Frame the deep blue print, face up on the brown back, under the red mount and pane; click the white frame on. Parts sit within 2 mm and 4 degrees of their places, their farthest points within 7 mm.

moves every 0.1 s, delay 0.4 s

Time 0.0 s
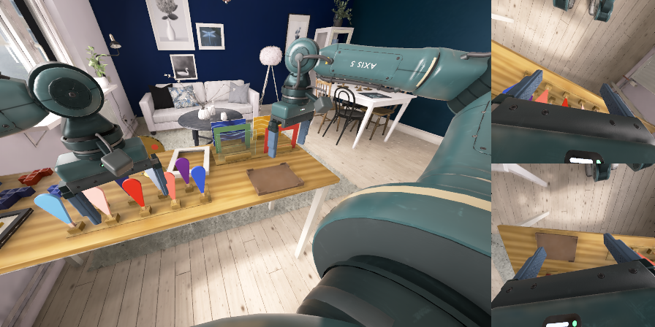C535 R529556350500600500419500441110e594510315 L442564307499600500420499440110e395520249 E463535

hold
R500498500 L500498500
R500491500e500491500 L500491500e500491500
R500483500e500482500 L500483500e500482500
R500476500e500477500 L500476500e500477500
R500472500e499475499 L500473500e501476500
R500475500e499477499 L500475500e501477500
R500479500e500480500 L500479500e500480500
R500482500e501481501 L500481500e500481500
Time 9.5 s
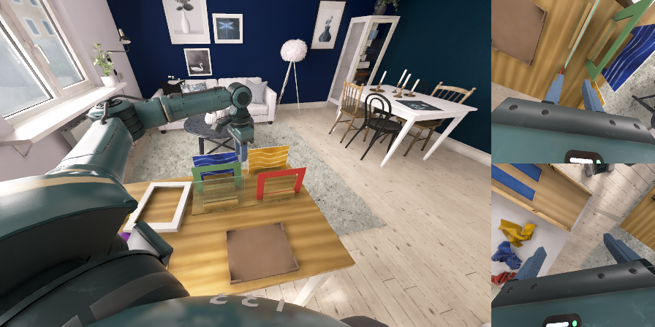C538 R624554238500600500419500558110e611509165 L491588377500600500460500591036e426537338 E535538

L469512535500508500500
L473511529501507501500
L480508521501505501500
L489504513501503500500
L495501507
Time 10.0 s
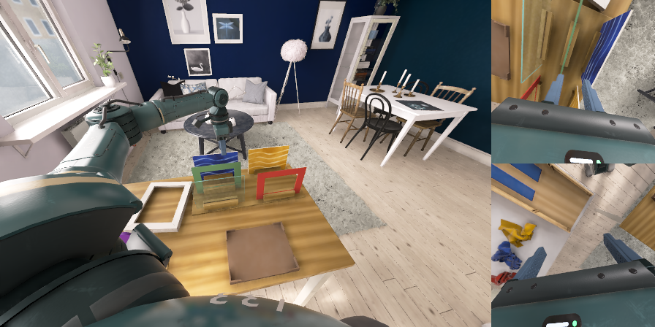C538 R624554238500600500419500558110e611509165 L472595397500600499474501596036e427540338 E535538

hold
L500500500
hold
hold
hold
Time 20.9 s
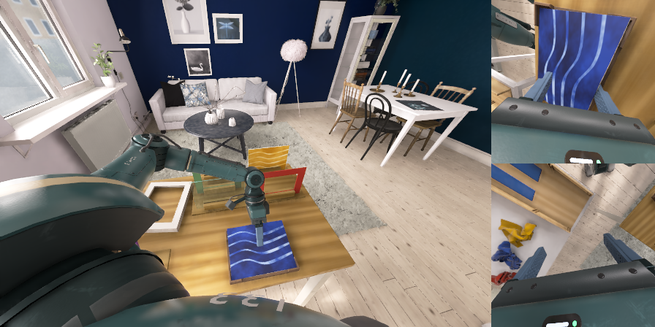C538 R624554238500600500419500558110e611509165 L509637325507590457485543589076e437558339 E535538

L499487504
L499486503
L500489501
L500495500
hold
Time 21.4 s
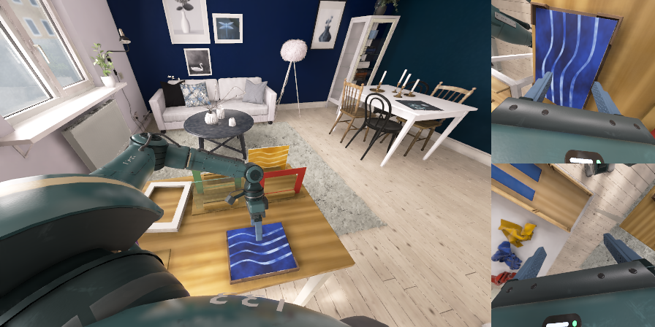C538 R624554238500600500419500558110e611509165 L508634328507590457485543589076e436557339 E535538

L500500500
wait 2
L502496504501500500500
L505491508503500500460
L511484515506500501500
L515478522508500502500
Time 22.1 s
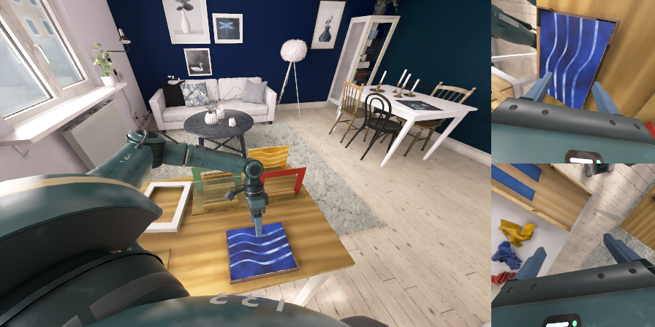C538 R624554238500600500419500558110e611509165 L508631329507590457485543589076e435556339 E535538

L519471529510499502500
L521468532511499502500e521480507
L522466534511499502500
L523465535511500502500
L522466535511500502500
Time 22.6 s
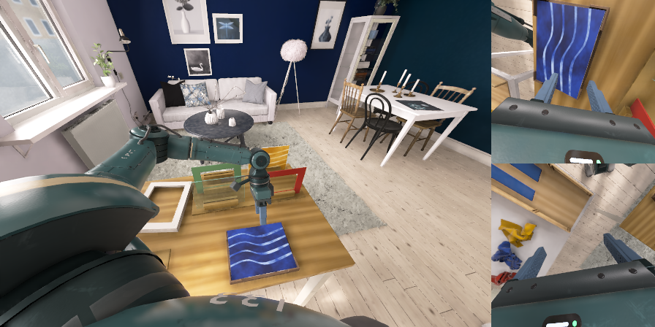C538 R624554238500600500419500558110e611509165 L514622338505595468483533593047e440552341 E535538

L522468536511500502500
L522473539511499502500
L522479540510499502500
L519487538508500502500
L517493535506500501500e530494497
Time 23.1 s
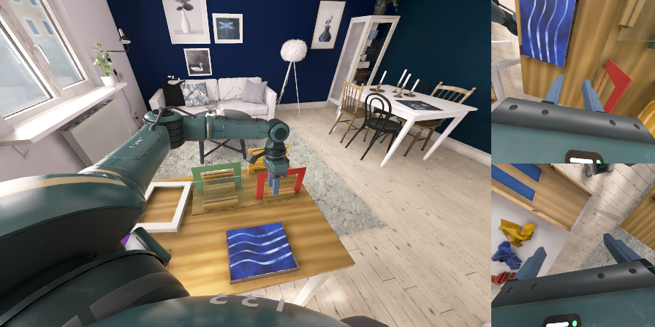C538 R624554238500600500419500558110e611509165 L526604356502599487482513597036e453542343 E535538

L512498526e524495497
L507500516e515499498
L503501508
hold
hold
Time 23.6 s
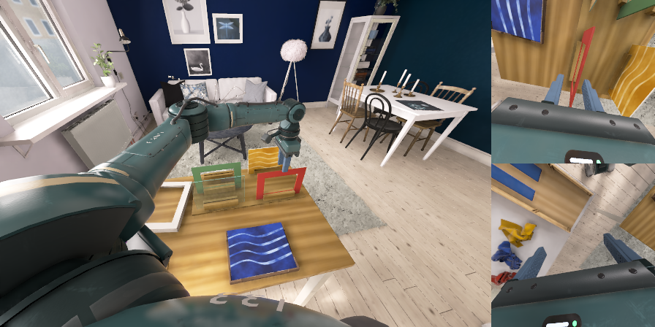C538 R624554238500600500419500558110e611509165 L535598374499600499481501598036e468538342 E535538

hold
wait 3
L498498497
L496497493500500500464
L490498485
L485502477
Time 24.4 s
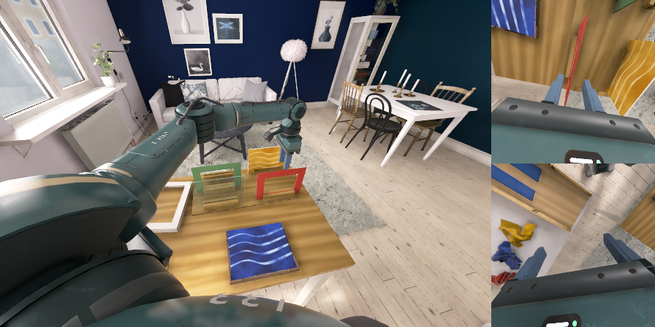C538 R624554238500600500419500558110e611509165 L536598376500600499481501598036e470539342 E535538

L478511470500501500500
L475520467e466506502
L474529468e469508500
L475535470500501500500e473510499
L476539472
